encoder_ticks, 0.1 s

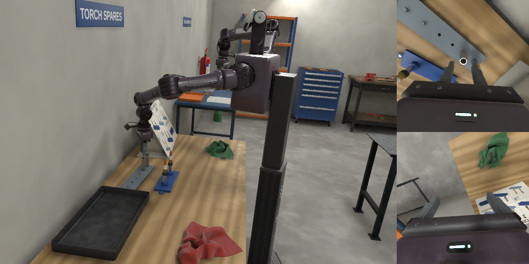R joints 4 135 -8 109 -70 41 112, 376 -457 445, 0 0 -100, 0 100 0, 110. L joints 79 43 -104 78 -68 -4 -9, 522 265 121, 0 0 -100, 71 -71 0, 40. Torso joints 880. Base. Camera -324 1616 775, 36 -88 -32, -92 -39 7
2096,3582,1962,3293,1248,2515,3323,110,2952,2534,869,2941,1274,2007,1944,40,880,0,0,2048

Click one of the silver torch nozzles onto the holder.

2096,3582,1962,3293,1248,2515,3323,110,2939,2526,866,2926,1288,2005,1938,40,880,0,0,2048
